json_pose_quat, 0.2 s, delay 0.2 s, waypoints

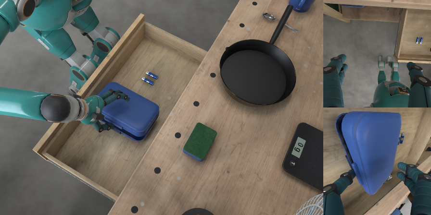R 520 -351 107, 34 54 -77, -1 82 58, 88, tips 0 -53 145, 12 52 147, -12 52 147. L 483 188 355, 0 0 -100, 0 -100 0, 126, tips 0 75 145, 12 -74 147, -12 -74 147. Camera 804 -625 976, -18 38 -91, 87 50 4
{"right": {"position": [0.520, -0.351, 0.107], "rotation": [0.166, 0.048, 0.939, 0.298], "gripper": 0.088, "thumb": [0.000, -0.053, 0.145], "index": [0.012, 0.052, 0.147], "middle": [-0.012, 0.052, 0.147]}, "left": {"position": [0.483, 0.188, 0.355], "rotation": [0.000, 1.000, 0.000, 0.000], "gripper": 0.126, "thumb": [0.000, 0.075, 0.145], "index": [0.012, -0.074, 0.147], "middle": [-0.012, -0.074, 0.147]}}

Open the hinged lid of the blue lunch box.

{"right": {"position": [0.523, -0.315, 0.147], "rotation": [0.169, 0.039, 0.953, 0.248], "gripper": 0.089, "thumb": [0.000, -0.054, 0.146], "middle": [-0.012, 0.053, 0.147]}, "left": {"position": [0.483, 0.187, 0.355]}}
